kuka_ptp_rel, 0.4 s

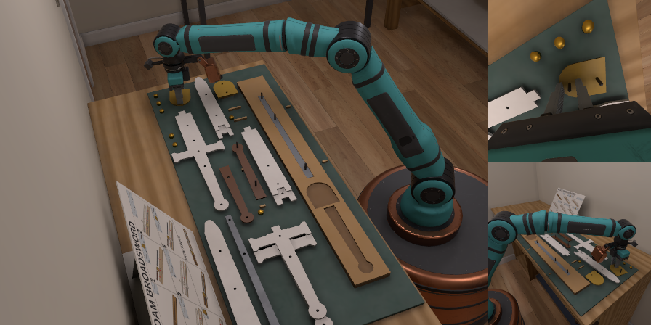R joints 21 28 69 0 82 161, 872 -318 30, 0 0 -100, -4 -100 0, 23. Base. Camera 812 1183 1167, -7 -71 -70, -99 15 -5

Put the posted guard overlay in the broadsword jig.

PTP_REL {A1 0.03, A2 0.01, A3 -0.03, A4 0.04, A5 0.08, A6 -0.04}
GRIP(1.2)
